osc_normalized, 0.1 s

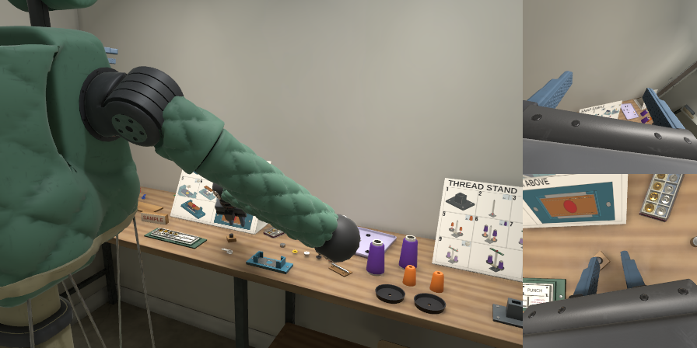R 672 -133 84, 54 8 -84, 15 -99 0, 34. L 759 457 678, 71 -69 -12, -63 -71 33, 110. Base. Camera -614 -808 711, 87 39 -29, 41 -91 -1

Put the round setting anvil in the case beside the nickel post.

[0.032, -0.139, -0.016, 0.002, 0.001, -0.058, 0.38, 0.000, 0.000, 0.000, 0.000, 0.000, 0.000, -1.00, 0.000, 0.000, 0.000]
